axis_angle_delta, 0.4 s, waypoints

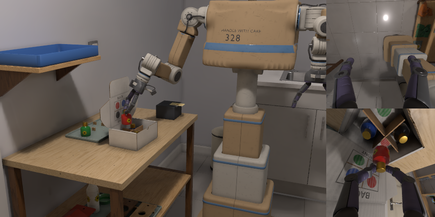R 394 -463 151, 29 -39 -87, 78 63 -2, 16, tips 0 -16 145, 0 17 146. L 279 300 217, 0 0 -100, 0 -100 0, 126, tips 0 75 146, 0 -74 147. Base. Camera 1704 236 574, -89 -36 -27, -37 93 0

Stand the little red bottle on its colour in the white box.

right position: 2.1 -0.5 -5.9; rotation: 0.15 -0.98 -0.14 1.3; gripper: 0.2; thumb: 0.0 1.6 -0.7; index: 0.0 -2.3 -1.0
left position: 0.0 0.0 0.0
base: 0.0 0.0 0.0
